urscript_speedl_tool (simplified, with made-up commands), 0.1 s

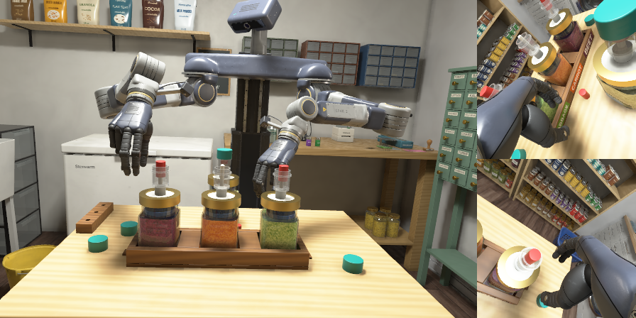R -213 161 692, -3 100 0, -2 0 -100, 62, tips 15 8 125, 24 84 125, 7 85 126, -10 40 62, -22 39 57. L 90 242 815, 0 100 1, 64 0 77, 41, tips 15 -19 124, 24 -75 126, 7 -75 126, -10 -40 66, -21 -39 60. Base. Camera 1187, 1 19 98, 100 -5 0

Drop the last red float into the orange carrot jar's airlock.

right: speedl(in_tool([-0.136, -0.006, 0.155, 0.02, 0.01, 0.24]), a=5)
right: rq_move(90)
right: set_thumb([0.000, 0.000, 0.000])
right: set_index([0.000, 0.000, 0.000])
right: set_middle([0.000, 0.000, 0.000])
right: set_ring([0.000, 0.000, 0.012])
right: set_little([0.000, 0.000, 0.000])
left: speedl(in_tool([0.096, -0.143, 0.106, 0.01, 0.04, 0.67]), a=5)
left: rq_move(147)
left: set_thumb([0.000, 0.000, 0.000])
left: set_index([0.000, 0.000, 0.000])
left: set_middle([0.000, 0.000, 0.000])
left: set_ring([0.000, 0.000, 0.000])
left: set_little([0.000, 0.000, 0.000])
set_base([0.000, 0.000, 0.00])
